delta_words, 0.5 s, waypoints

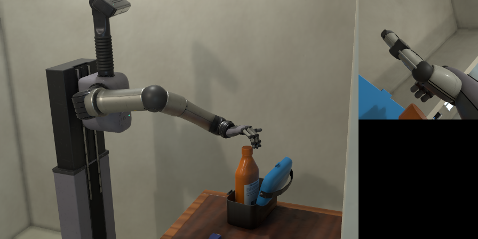R 241 613 1599, 50 67 -55, 41 -75 -52, 17, tips 100 23 44, 17 52 105, 3 51 105, -10 53 102. Camera 1595, -1 30 95, 100 4 0

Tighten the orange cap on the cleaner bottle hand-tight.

R right 3 down 10 away 1 tipnear 1 ccw 4 open 1t500500500m500500500r500500500
